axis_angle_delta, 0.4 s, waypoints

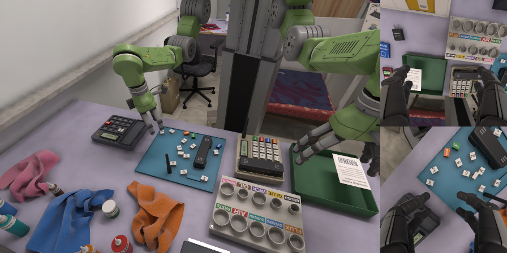R 481 -104 109, -9 10 -99, 42 91 5, 52, tips 18 -34 146, 18 34 147, -18 34 147, -18 -34 147. L 393 430 217, 0 0 -100, 42 -91 0, 126, tips 18 74 147, 18 -74 147, -18 -74 147, -18 74 147. Base. Camera 804 339 579, -57 -47 -68, -61 79 -3

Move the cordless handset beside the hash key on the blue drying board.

right position: -3.6 10.8 -1.1; rotation: -0.09 -0.14 0.99 24.9; thumb: 0.0 0.0 0.0; index: 0.0 0.0 0.0; middle: 0.0 0.0 0.0; ring: 0.0 0.0 0.0
left position: -0.1 0.0 0.0; rotation: -0.31 -0.44 -0.84 0.2
base: -0.1 -0.1 0.0
